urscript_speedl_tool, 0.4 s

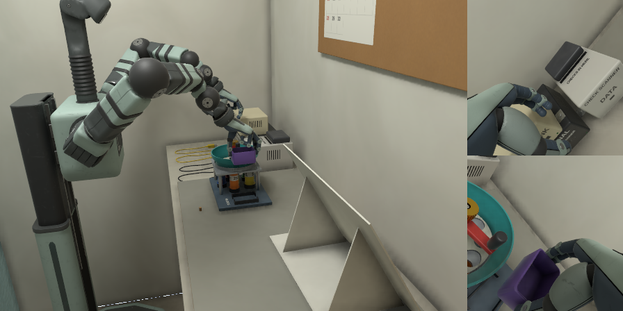R 9 428 1183, 1 100 0, 98 -1 19, 65, tips 13 1 105, 20 79 105, 5 79 105, -8 36 47. L -28 424 1589, 1 100 0, -99 1 -17, 45, tips 12 -10 105, 20 -68 105, 6 -68 105, -9 -34 55. Base. Camera 620, -2 35 94, 100 5 0

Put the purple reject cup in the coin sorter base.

speedl(in_tool([0.000, 0.005, 0.103, 0.01, 0.00, 0.02]), a=5) # right
rq_move(95) # right
set_thumb([0.000, 0.000, 0.000]) # right
set_index([0.000, 0.000, 0.000]) # right
set_middle([0.000, 0.000, 0.000]) # right
set_ring([0.000, 0.000, 0.000]) # right
speedl(in_tool([0.000, 0.000, 0.000, 0.00, 0.00, 0.00]), a=5) # left
rq_move(112) # left
set_thumb([0.000, 0.000, 0.000]) # left
set_index([0.000, 0.000, 0.000]) # left
set_middle([0.000, 0.000, 0.000]) # left
set_ring([0.000, 0.000, 0.000]) # left
set_base([0.000, 0.000, 0.000])
